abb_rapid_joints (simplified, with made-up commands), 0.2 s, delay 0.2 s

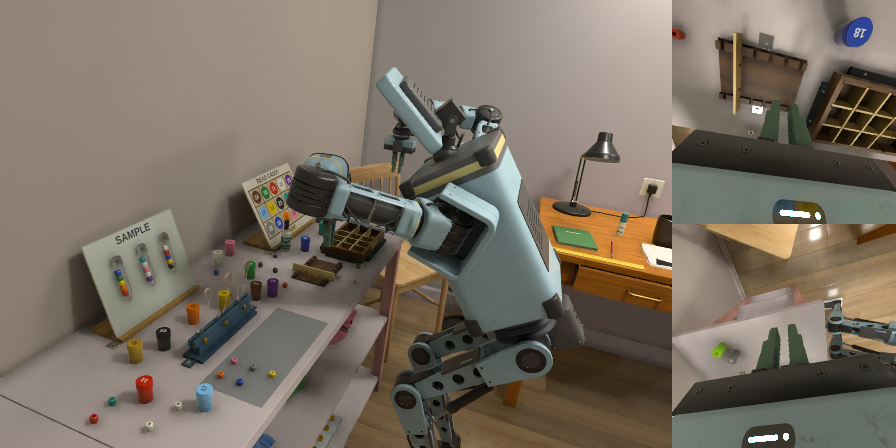R joints 39 113 7 121 115 -88 122, 380 -424 182, 1 0 -100, -100 2 -1, 13. L joints 143 35 -103 121 -78 80 83, 423 123 84, 0 0 -100, -1 -100 0, 13. Torso joints 297. Base. Camera -43 1348 677, 32 -87 -38, -92 -37 8
T_ROB_R: MoveAbsJ [38.7,112.7,7.4,120.7,115.3,-88.4,121.9], v10, fine, tool0;
T_ROB_R: g_MoveTo 12.8;
T_ROB_L: MoveAbsJ [142.8,35.3,-103.2,121.3,-78.0,80.4,82.9], v10, fine, tool0;
T_ROB_L: g_MoveTo 12.8;
Set_torso [296.7];
Set_base [0.0,0.0,0.0];

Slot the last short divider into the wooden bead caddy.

T_ROB_R: MoveAbsJ [38.6,112.7,7.4,120.6,115.2,-88.4,121.9], v10, fine, tool0;
T_ROB_L: MoveAbsJ [142.6,48.3,-106.3,124.3,-80.6,81.4,72.6], v300, fine, tool0;
